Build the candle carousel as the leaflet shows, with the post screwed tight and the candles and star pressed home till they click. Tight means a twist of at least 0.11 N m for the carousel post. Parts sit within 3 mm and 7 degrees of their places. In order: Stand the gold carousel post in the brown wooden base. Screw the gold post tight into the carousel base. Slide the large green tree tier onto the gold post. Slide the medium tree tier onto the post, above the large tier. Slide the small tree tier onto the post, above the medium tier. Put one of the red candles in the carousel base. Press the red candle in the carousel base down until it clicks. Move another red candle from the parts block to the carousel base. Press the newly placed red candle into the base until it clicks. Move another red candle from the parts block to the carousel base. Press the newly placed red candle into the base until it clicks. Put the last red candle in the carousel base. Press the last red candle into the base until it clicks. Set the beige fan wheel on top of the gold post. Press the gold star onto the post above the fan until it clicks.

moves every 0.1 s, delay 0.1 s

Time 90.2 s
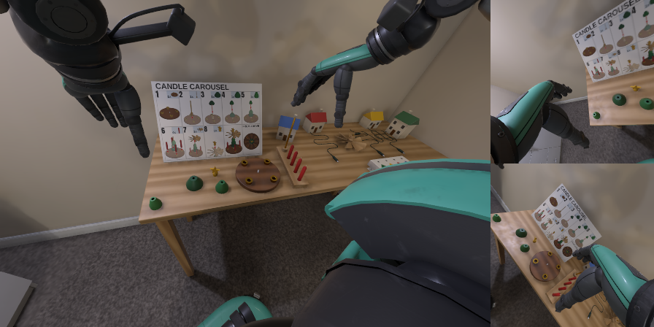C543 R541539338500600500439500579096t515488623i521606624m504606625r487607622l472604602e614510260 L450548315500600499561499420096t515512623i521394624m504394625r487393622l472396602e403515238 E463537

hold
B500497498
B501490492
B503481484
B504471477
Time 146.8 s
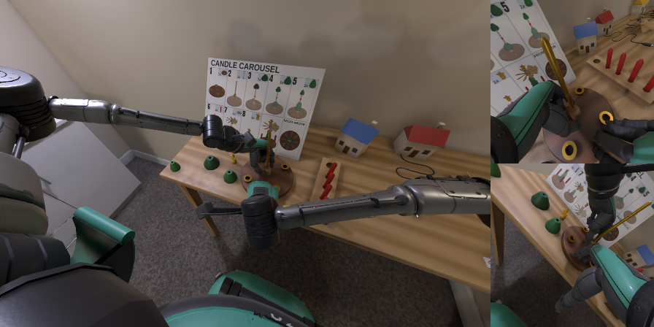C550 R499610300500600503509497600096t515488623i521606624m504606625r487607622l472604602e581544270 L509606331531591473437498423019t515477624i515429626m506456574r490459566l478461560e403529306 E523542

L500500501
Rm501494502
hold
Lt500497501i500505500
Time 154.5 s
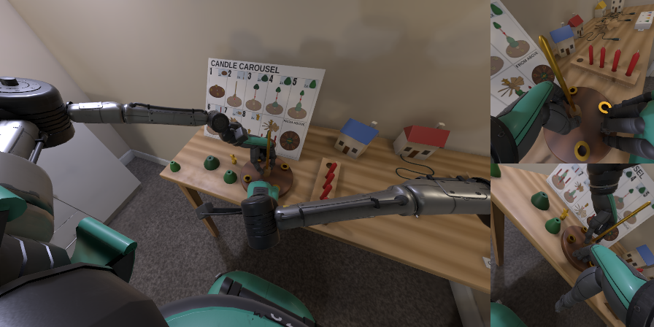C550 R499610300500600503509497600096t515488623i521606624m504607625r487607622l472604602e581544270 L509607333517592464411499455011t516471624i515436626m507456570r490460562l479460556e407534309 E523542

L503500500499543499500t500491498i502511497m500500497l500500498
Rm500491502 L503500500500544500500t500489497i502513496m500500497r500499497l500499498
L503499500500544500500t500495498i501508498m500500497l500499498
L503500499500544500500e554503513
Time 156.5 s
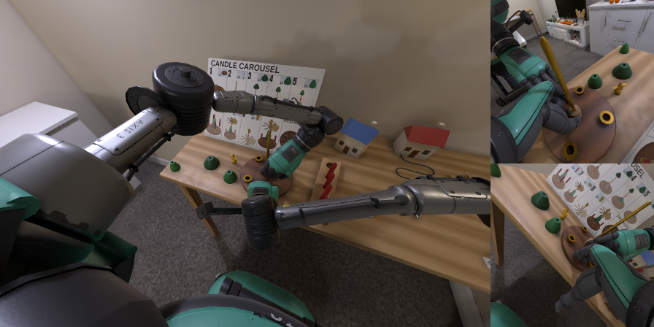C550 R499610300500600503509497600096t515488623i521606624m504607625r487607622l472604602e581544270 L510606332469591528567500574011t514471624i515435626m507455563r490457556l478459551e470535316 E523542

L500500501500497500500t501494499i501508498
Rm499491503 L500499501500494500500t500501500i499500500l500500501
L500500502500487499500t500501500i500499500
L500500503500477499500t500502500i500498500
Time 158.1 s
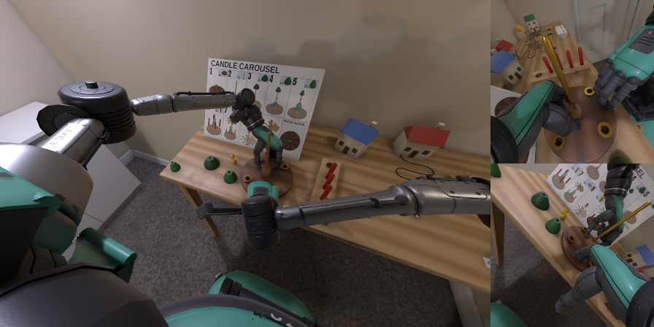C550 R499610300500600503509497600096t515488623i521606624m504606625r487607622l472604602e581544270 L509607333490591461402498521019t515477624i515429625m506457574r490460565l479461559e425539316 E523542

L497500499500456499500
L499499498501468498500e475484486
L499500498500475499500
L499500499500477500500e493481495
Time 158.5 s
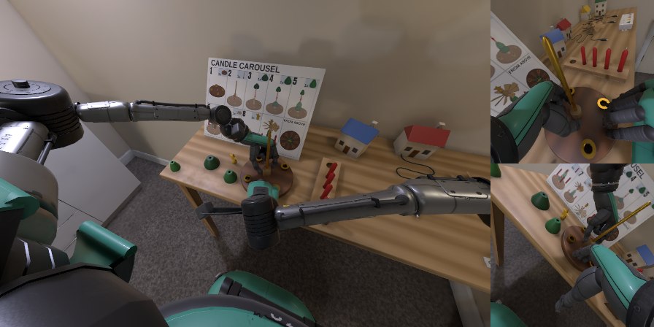C550 R499610300500600503509497600096t515488623i521606624m504606625r487607622l472604602e581544270 L509607333516592463409500458019t515477624i515429625m506457574r490460566l479461559e407534309 E523542

L499501498500478500500
L499500498499478500500e491498494
L499500499499477500500e486516491
L499500501500481500500
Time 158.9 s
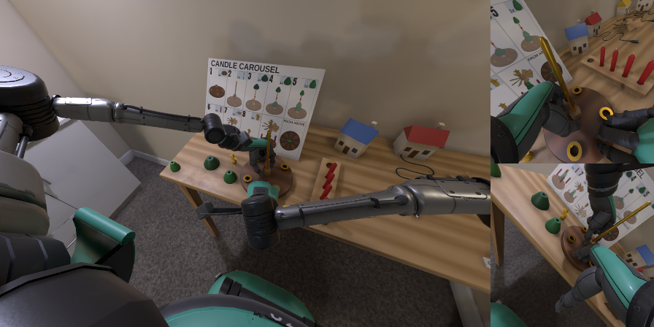C550 R499610300500600503509497600096t515488623i521606624m504606625r487607622l472604602e581544270 L509607332528591470428499431019t515477624i515429625m506457574r490460566l479461559e404529306 E523542

hold
Rm500492502 L500500502500498500500
hold
L500500501
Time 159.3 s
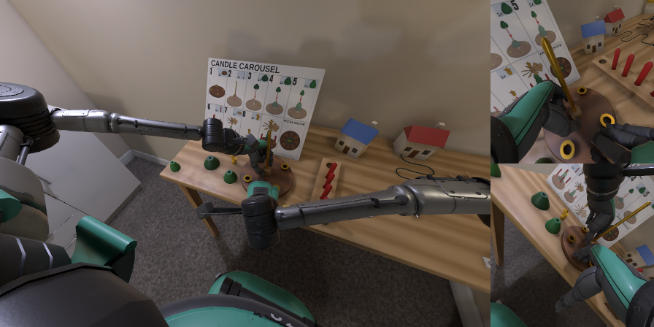C550 R499610300500600503509497600096t515488623i521606624m504606625r487607622l472604602e581544270 L509607332532591475440499420019t515477624i515429625m506457574r490460566l479461559e401533305 E523542

L500500500t500496500i500504500
L500501500500501500500i500510500
L500502500500502500500t500496500
L501501500500504500500t500496500i500504500
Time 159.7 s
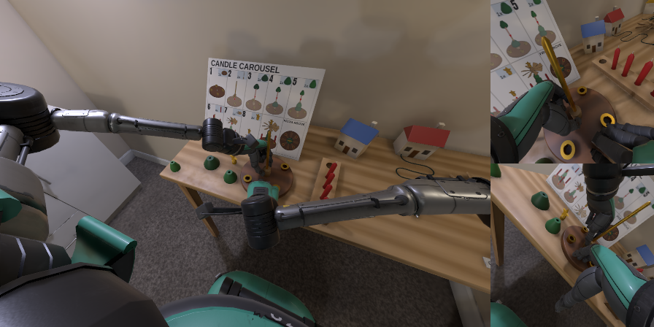C550 R499610300500600503509497600096t515488623i521606624m504606625r487607622l472604602e581544270 L509607332532591475440499420013t515474624i515434625m506457574r490460566l479461559e401533305 E523542

Rm500492502 L501501500500507500500t500501500
L501501500499510500500t501495499i501506498l500500499
L501501501499515500500t501490497i502513496m500500497r500500497l501500498
L501500501500520500500i502512497l501500497e507501505
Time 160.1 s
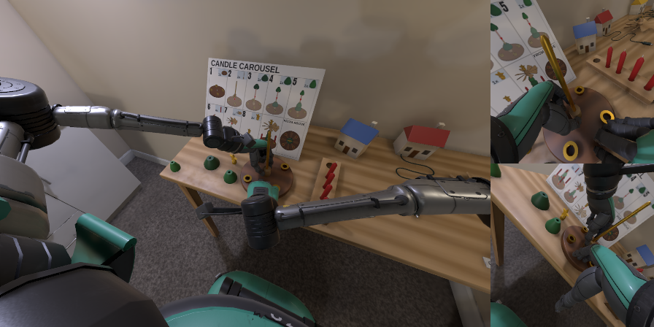C550 R499610300500600503509497600096t515488623i521606624m504606625r487607622l472604602e581544270 L509607332529591471430499428012t515472624i515435625m506457574r490460566l479461559e403531305 E523542

L501500501501523500500t500495499i501507499m500500497r500500497
L501500501500527500500m500500497r500500497l501500497
L502500501500533500500i501507498m500500497r500500497
L503500501500539500500i501509498m500500497r500500497l500500498
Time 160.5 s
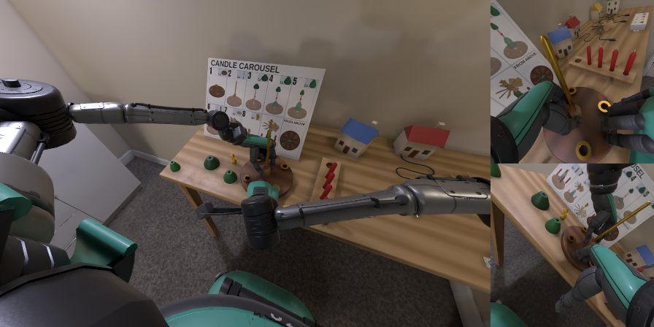C550 R499610300500600503509497600096t515488623i521606624m504606625r487607622l472604602e581544270 L509607332516591463409499458011t516472624i515435626m506456570r490460562l479461556e406534308 E523542

L503500501500542500500t499494499m500500497r500500497l500500498
L503500500500543499500t499495499i501508498m500500497r500499498l500499498e544510518
L503500499500543500500t500493498i502509497m500500497r500499498
L503500499500543500500t500495499i501507498l500499499
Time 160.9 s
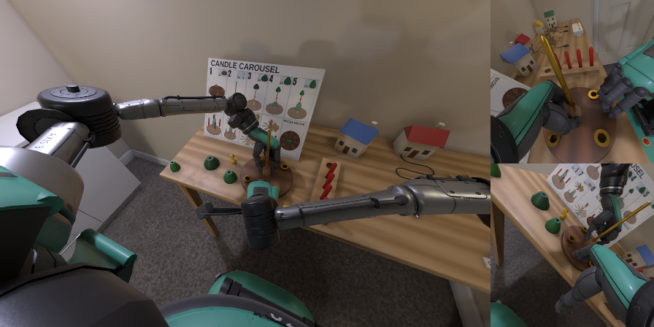C550 R499610300500600503509497600096t515488623i521606624m504606625r487607622l472604602e581544270 L510607333492591460402500520011t515472624i515436626m506456566r490460559l479460553e421540315 E523542

L502500499500544500500m500499498r499499499l500499499e555504510
L502500498501544501500m500499499
L502500498501543501500r499498499l500499500
L501500498500543501500e549499497
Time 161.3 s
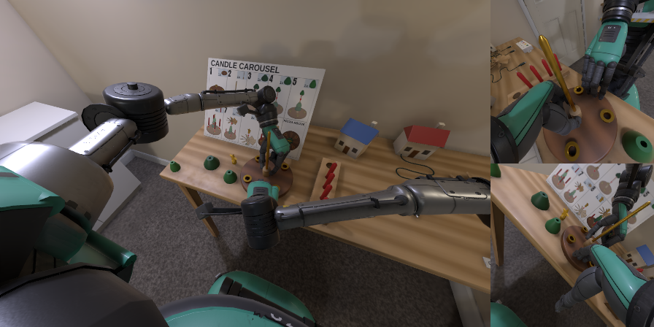C550 R499610300500600503509497600096t515488623i521606624m504606625r487607622l472604602e581544270 L510607332469592474434500576012t515472624i515436625m507456564r490459557l479459552e444542319 E523542

L500500498500543501500t500493498i502509497l500499500
L500500498500543500500m500500499r500499499l500499499
L500500497500543500500e529494494
L499499497501543500500t500492498i502511497
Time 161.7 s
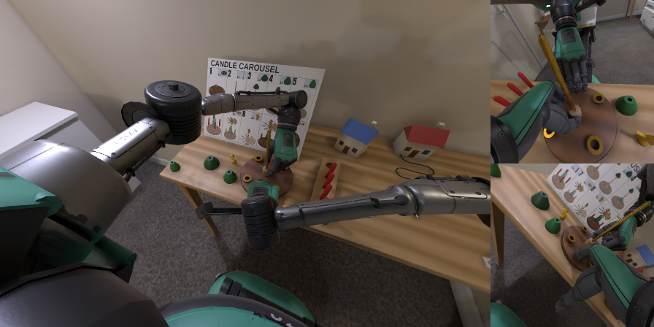C550 R499610300500600503509497600096t515488623i521606624m504606625r487607622l472604602e581544270 L510607332460591497494500600011t515472624i516436625m507455563r490457557l478458552e463542318 E523542

L499499498501543501500t500495499i501508498
L499499498500541501500t500496499i501507499e509489498
L499499499500534500500t501495499i501509498m500500501
L499499500500524500500t500493498i501511497
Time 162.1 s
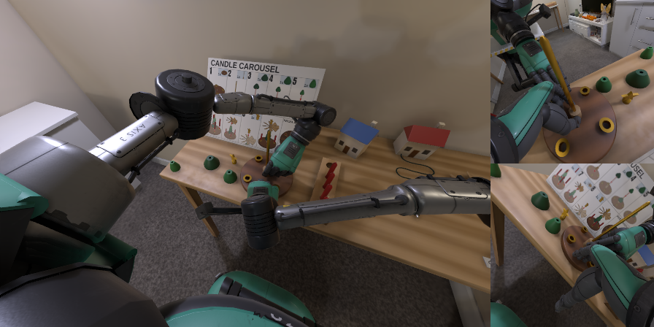C550 R499610300500600503509497600096t515488623i521606624m504606625r487607622l472604602e581544270 L510606332465591522553500585012t515472624i515435625m507456563r490457556l478458551e470538316 E523542

L499499501500511500500t501491498i502513496m500499500
Lt501490498i502514496
Lt502488497i503515495
Li503516495
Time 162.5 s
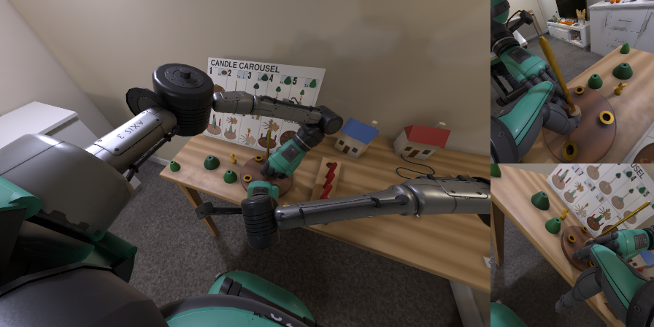C550 R499610300500600503509497600096t515488623i521606624m504607625r487607622l472604602e581544270 L510606332469591527566500575011t514471624i515435625m507455563r490457556l478458551e469536317 E523542

Lt502492498i502511497
L500500501500496500500t500498500i500503500
L500500502500490500500t500501500i500499500
L500500502500480500500t500502500i500499500
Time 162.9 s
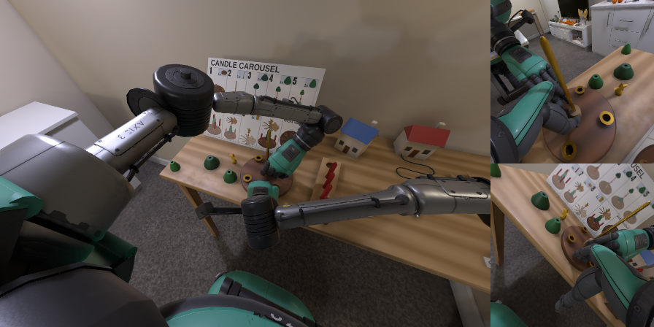C550 R499610300500600503509497600096t515488623i521606624m504607625r487607622l472604602e581544270 L510606332468591526563500577012t514471624i515434626m507455563r490457556l478458551e470536317 E523542

Rm499492502 L501500503500470499500t501502500i500498500
L501501504500458499500t501503500i500498500e493508501
L500501505500449500500t500503500i499496500e485507503
L500500505499445500500i500498500e473507506
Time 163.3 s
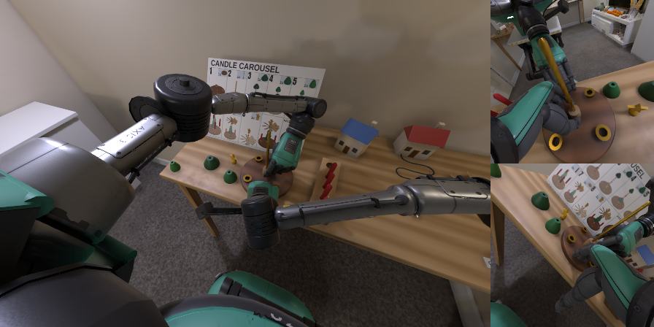C550 R499610300500600503509497600096t515488623i521606624m504606625r487607622l472604602e581544270 L510606332460591508517499599016t514474624i515432626m507455563r490457556l478458551e468540317 E523542

L499501505499445499500i500498500m500501502r500501502l500501501e459506508
L498500505500445499500t500501500m500502506l500502503e446503507
L497500504500445499500t501501500m500502507r500502506l501502506e436500503
L497499503500445499500m500501507r500501504l500501504e431497497
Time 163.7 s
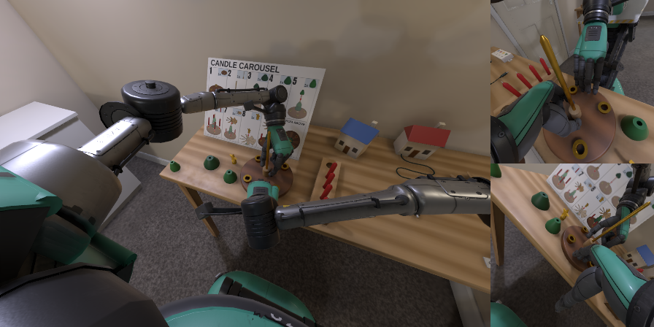C550 R499610300500600503509497600096t515488623i521606624m504606625r487607622l472604602e581544270 L509606333467591476439499579018t514476624i515429626m507456567r490458558l478459553e452542319 E523542

L496499502500444499500t501501500m500500505l500500502
Rm500492502 L496499501500444499500m500500502r500500502l500500502e430493484
L496500500500446499500m500500502e438489480
L496500499500449499500r500500502e448487478
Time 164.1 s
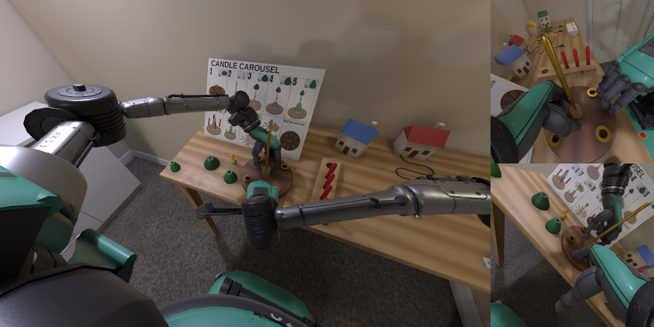C550 R499610300500600503509497600096t515488623i521606624m504606625r487607622l472604602e581544270 L509607333495591460400498508019t515477624i515429626m507457572r490459563l478460557e423540316 E523542

L497500498500453499500r500500502l501500501e460482480
L498499498500462499500r500500502
L499499498500471499500l501500501
L499500498500476499500r500501501l500501501
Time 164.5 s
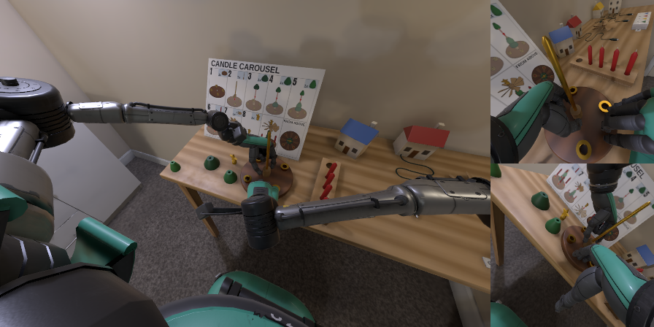C550 R499610300500600503509497600096t515488623i521606624m504607625r487607622l472604602e581544270 L509607333521592465415499447019t515477624i515429626m507457574r490459565l479460559e406533308 E523542

L499500499499477500500
L499500499499477500500e492507494
L499500499500474500500
L499500500500473500500
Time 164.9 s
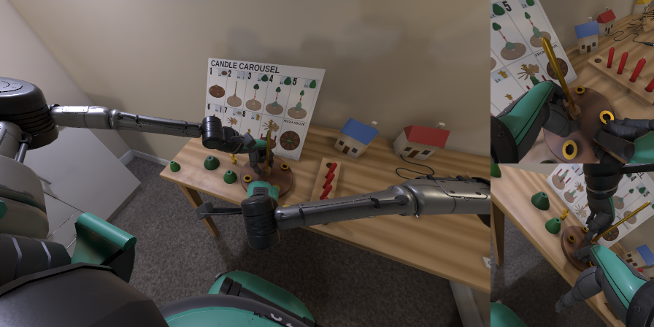C550 R499610300500600503509497600096t515488623i521606624m504606625r487607622l472604602e581544270 L508607332532591474438499421019t515477624i515429626m507457574r490460566l478461559e402531305 E523542

L500499502500482499500l501500500
L501500502500493499500
Rm500492502 L500500501
hold
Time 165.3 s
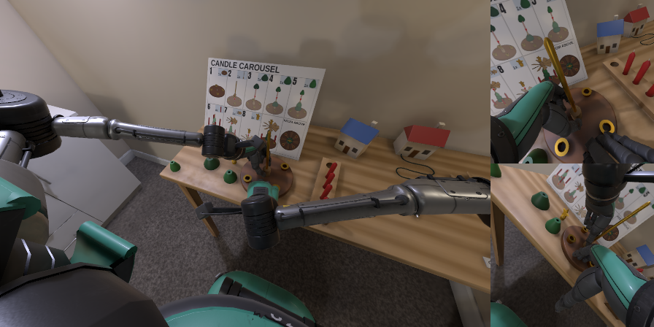C550 R499610300500600503509497600096t515488623i521606624m504606625r487607622l472604602e581544270 L509606332537591481456499410019t515477624i515429626m507457574r490460566l479461560e400535304 E523542

Lt500499500i500505499
L501501500500501501500t500493500i500507499
L501502500500503501500t500490501i500506500
L501502500500504501500i500504500
L501501501500505500500t500498499i500503499
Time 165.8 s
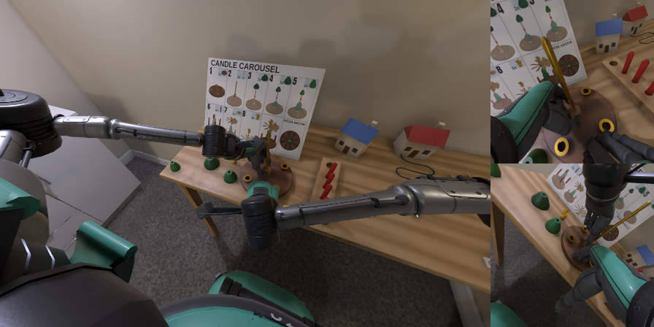C550 R499610300500600503509497600096t515488623i521606624m504606625r487607622l472604602e581544270 L509607332536591481455499411012t515472624i515434625m507457574r490460566l479461560e401535304 E523542

L501501501500508500500t501489496i502514496m500499498r500499498l500499498
L501502501500512500500t502479492i504523492m500500497r500500497l501500497
L501501501500517501500t502475490i505525490m500500497e507486505
L501501500499521501500t502474490i505526490m500500497r500500497l501500497
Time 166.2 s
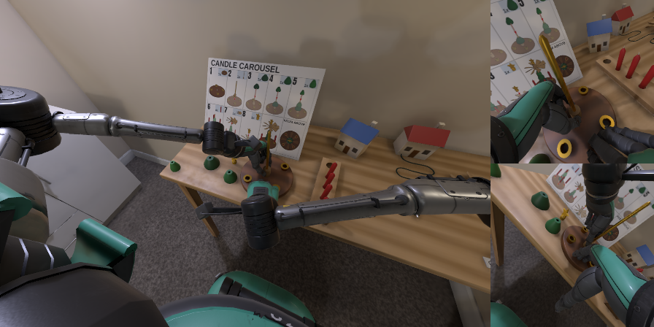C550 R499610300500600503509497600096t515488623i521606624m504606625r487607622l472604602e581544270 L509607332533591477444499417010t516471624i515436625m507457572r490460564l479461558e401534304 E523542

L502501501500522500500t502475491m500500497r500500497
Rm501493502 L503500501500523499500t505477492i497527489m500500497l500500498e507505505
L503498502500525499500t509480493i487526488m500500497r500500497l500500498e505517504
L502499503500526499500t513480493i492526487m500500497l500500498e508523505
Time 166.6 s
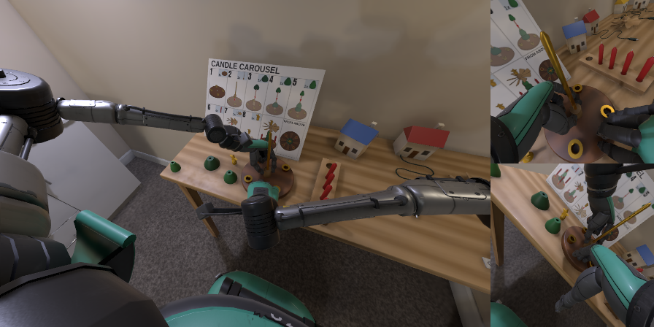C550 R499610300500600503509497600096t515488623i521606624m504606625r487607622l472604602e581544270 L509608332523592467421498439004t509466622i528438626m507457568r490460561l479461555e405530307 E523542

L500502504500529500500t512476491i502526489m500500497r500499497l500499498
L501501502499536500500
L501501501499541500500t505473490i504523491m500499498l500499498
L502500500500543500500
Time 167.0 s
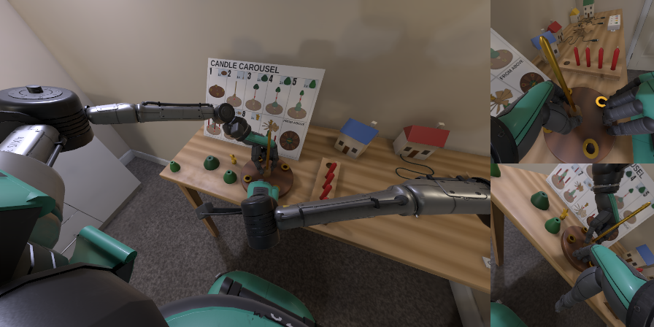C550 R499610300500600503509497600096t515488623i521606624m504606625r487607622l472604602e581544270 L510607332507591460402499480010t519471624i515437625m507457565r490459558l479460553e412538311 E523542

L502500499500544501500t502473490r500499499l500499499e550507517
Rm500494502 L502500499499544501500i500525490m500499499
L502500498500544501500
L502500498500544501500t505474490i500526489r499499499l500499500e556501505
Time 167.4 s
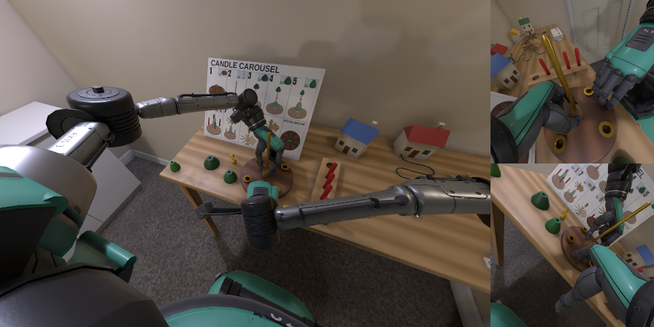C550 R499610300500600503509497600096t515488623i521606624m505605625r487607622l472604602e581544270 L510607332482591463410500544010t517470624i519436625m507455563r490459557l478459551e433542318 E523542

Rm499495502 L501501499500544501500i503524490e556496501
L501501498500544501500
L501500497501544501500i498526489r500499500e544495495
L501500498501544501500t502474490i504524491
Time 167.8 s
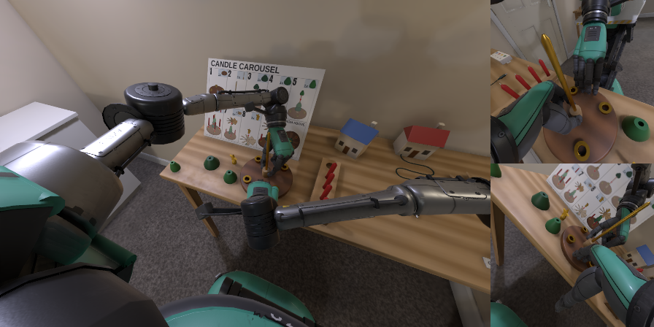C550 R499610300500600503509497600096t515488623i521606624m505606625r487607622l472604602e581544270 L510607332463591482456500590010t519471624i515437625m507455563r490458556l478458551e456543319 E523542

Rm499495501 L500499499501541501500
L501498499500533500500t499474490i497525489
L501500500501523500500i504523491e512494497
L500500500501511501500t500476491i504521492
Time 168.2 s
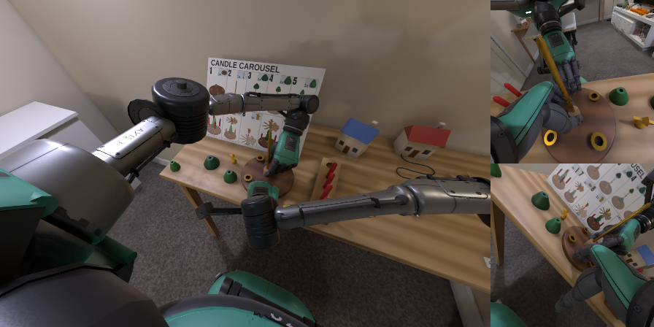C550 R499610300500600503509497600096t515488623i521606624m504608625r487607622l472604602e581544270 L510607332459591507517501598009t521470624i517438625m507455563r490457556l478458551e469540316 E523542

Lt499476491i502522491
Rm500492502 Li504521492
Lt499484495i502513496r500500499
Rm500491503 L500499501500502499500t498489496i501510497
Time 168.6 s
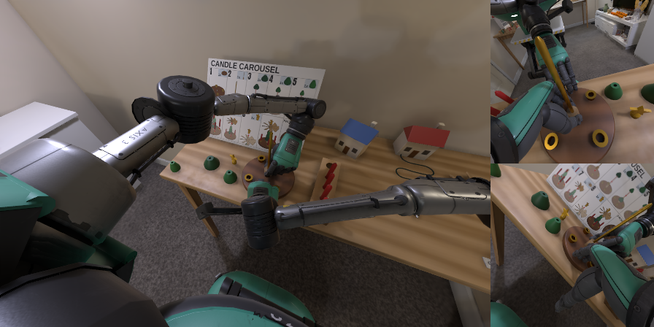C550 R499610300500600503509497600096t515488623i521606624m503608625r487607622l472604602e581544270 L510607332459591510523500597009t519470624i515438625m507455563r490457556l478458551e469540316 E523542

Rm501491503 L500499500500507499500i501510497
L500500500501511500500
L500500500501513500500t499488497
Rm501491502 L500499500500512500500t499487496i502512496
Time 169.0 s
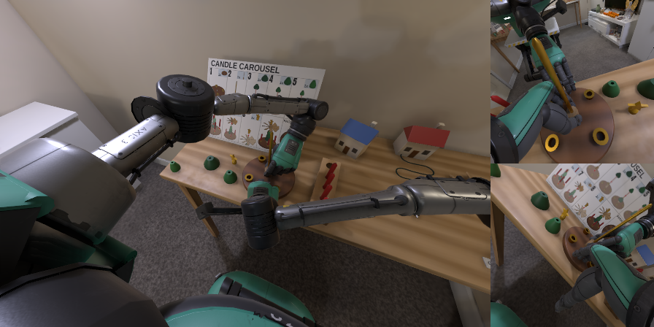C550 R499610300500600503509497600096t515488623i521606624m503608625r487607622l472604602e581544270 L510607332461591513532500595009t518470624i515437625m507455563r490457556l478458551e470539316 E523542

Rm501490502 L501499500500510500500t499485495i503515495
L501499499500507500500t499482494i503518494
Lt499480493i503520492
L501499500t500477491i503522491
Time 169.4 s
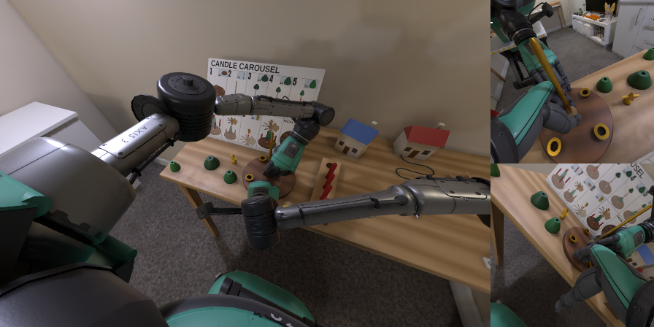C550 R499610300500600503509497600096t515488623i521606624m503606625r487607622l472604602e581544270 L510607332463591519546500589006t517468623i516440624m507455563r490457556l478458551e470539316 E523542

Lt502475490i504523490
Rm502491502
L501499500500500500500t500482493i504518492
Rm503492502 Lt499484493i501514493r500500501
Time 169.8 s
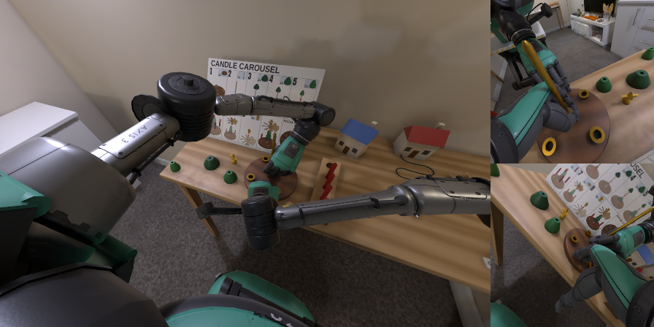C550 R499610300500600503510497599096t515488623i521606624m503606625r487607622l472604602e581544270 L510607332463591519546500589000t519460621i520450622m507454562r490457556l478458551e470539316 E523542

Lt497495498i499503498m500500502r500501503l501502502
Lt496513502i498485503m500501506r500502508l501503504
Rm502493503 Lt496521503i498477503m500502511r500502505l501502507
Lt496523503i498475503m500502511l500501506
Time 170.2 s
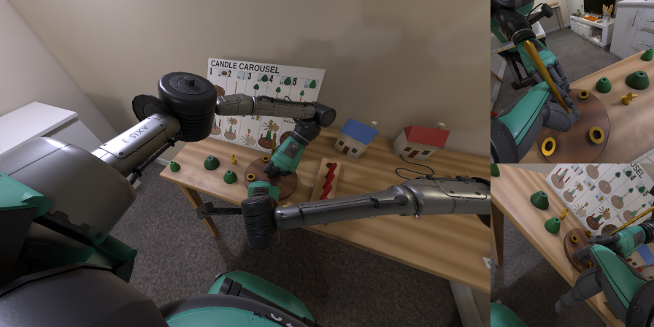C550 R499610300500600503510497599096t515488623i521606624m504605625r487607622l472604602e581544270 L510607332462590520546500589000t519461622i517447622m506455563r490459559l478460553e470539316 E523542

Lt498513501m500500508r500500502
Lt500504500i500496500m500500505r500500502
Rm501493502 L499501501i500501500m500499505r500500502l501500501
Li500503500r500500502
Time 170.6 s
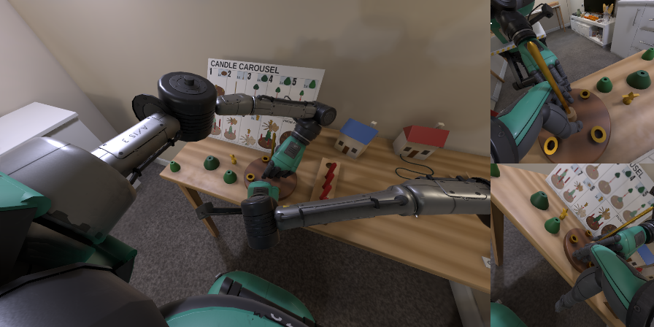C550 R499610300500600503509497600096t515488623i521606624m505606626r487607622l472604602e581544270 L510606332463591519546500589027t515481624i515423625m506457574r490459563l478461559e470539316 E523542

Rm500494502 Lr500500502
hold
Rm500494501 Lm499500500
hold
Rm500495501 L502497499t500505500i500495500m499500499
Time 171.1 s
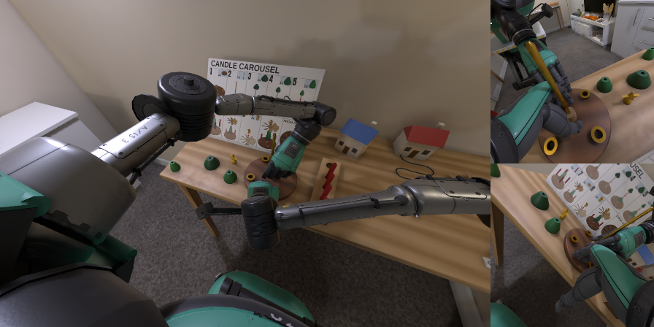C550 R499610300500600503509497600096t515488623i521606624m504606626r487607622l472604602e581544270 L510607332463591519546500589025t515481624i515426625m506456577r490460566l479461559e470539316 E523542

R500506499 L511488495t500511500i500489500
R500505498 L519477491499499500500t500515500i500484500m500501498e514489496
R500504498 L521468490499494500500t500517500i500483500e514481495
R500499498 L516464494500488500500t500513500i500487500m501500498e509476496
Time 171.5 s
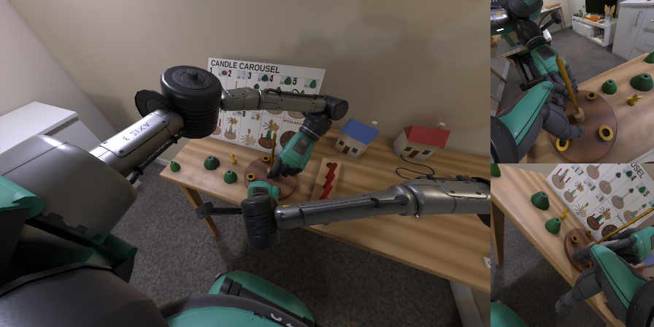C550 R499610300500600503509497600096t515488623i521606624m504606625r487607622l472604602e581544270 L516599329463591518544500590044t515493624i515413625m505456576r490460566l479461559e473536315 E523542

R500488498m501495502 L505464501500481500500t500508500e499478500
R500475493498502500500 L496466507500475500500e488483504
R500465482499505500500m500503499 L492466509500472499500e482484507
R502462470499507500500m499505498 L491465510499472499500
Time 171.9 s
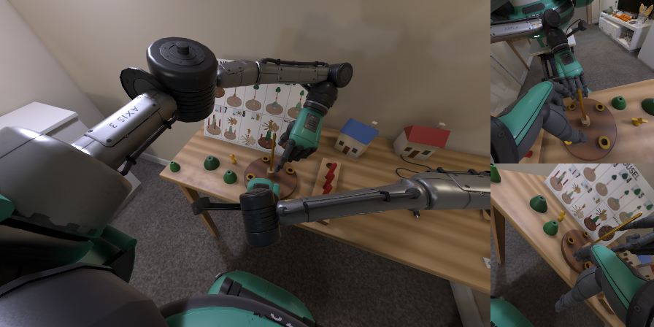C550 R499603297500600500511500599096t515488623i521606624m505601627r487607622l472604602e581541270 L517584329459591506515500599060t515504624i515403625m506456574r490460566l479461559e473527315 E523542

R505462463499509500500e498488502 L491464509499472500500
R511465466500509500500e500476501 L489466508500471501500
R523471480500508500500m500501500e513466494 L484470507500472500500
R535477498499507499500e530473483 L474477505500474500500
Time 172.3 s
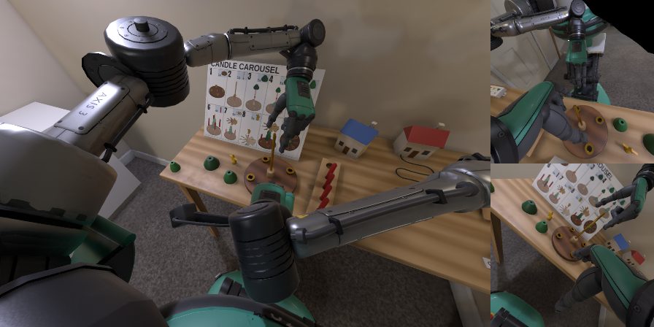C550 R503587283499600500523500597096t515488623i521606624m504606625r487607622l472604602e581534270 L513569333461591489472500596060t515504624i515403625m506456574r490460566l479461559e462521318 E523542

R544484514499505499500e541486472 L463488501500477500500
R549488524500503500500e546492463 L454499497500481500500
R551491528500502500500e543496459 L448512493499486500500
R551491529500502500500e536498459 L447520494499489500500
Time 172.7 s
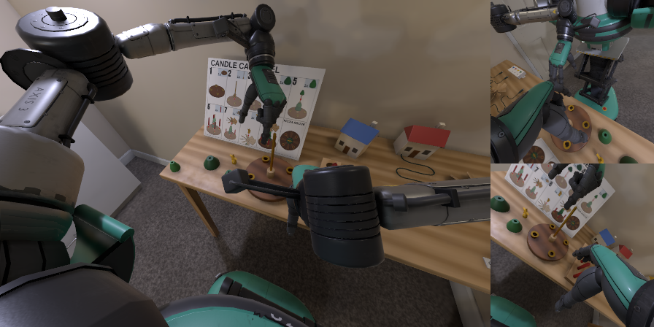C550 R523580290500600500530500595096t515488623i521606624m504607625r487607622l472604602e598526259 L496565332467591477443500582060t515504624i515403625m506456574r490460566l479461559e438517318 E523542

R551491529500503499500e531499461 L449526499500489500500
R551492528500503499500e523499465 L452531507500487500500
R551492528500503500500e519498467 L458534517499484500500
R551493527 L464537525499482500500
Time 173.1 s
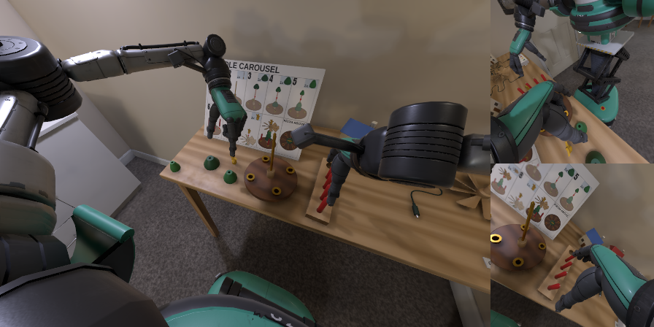C550 R545577303500600499534501594096t515488623i521606624m504607625r487607622l472604602e612526242 L475577332472591470428501569060t515504624i515403625m506456574r490460566l479461559e415522312 E523542

R553494524501502500500 L470539531500481500500
R555496519 L475539532500481501500
R556499513500502499500 L480536528500483500500e503512503
R557502507 L486532521501488500500e505509503
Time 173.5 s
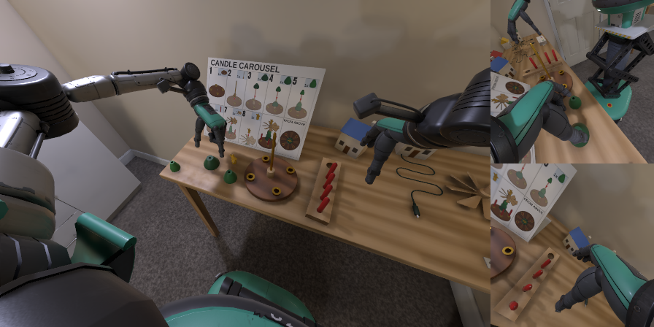C550 R568574313500600500536500593096t515488623i521606624m504607625r487607622l472604602e618526229 L462594344481591462411501546060t515504624i515403625m506456574r490460566l479461559e409529309 E523542

R558505501 L492528512501493500500
R558507497501500500500 L498521504
R557508494e504504469 L500510501
R557509493e502501473
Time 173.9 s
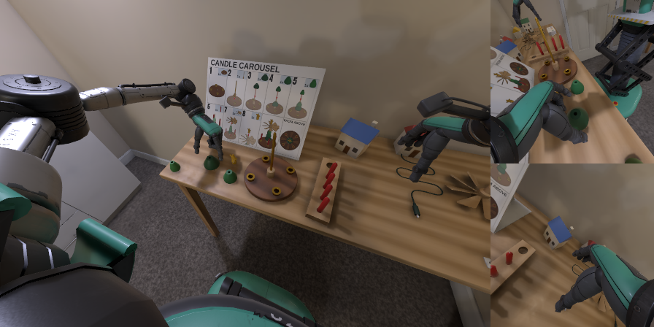C550 R593577314500600500537500593096t515488623i521606624m504607625r487607622l472604602e622529215 L459605349485591461407501538060t515504624i515403625m506456574r490460566l479461559e411534311 E523542

R557508494
R557508494
R557508494
R556508494
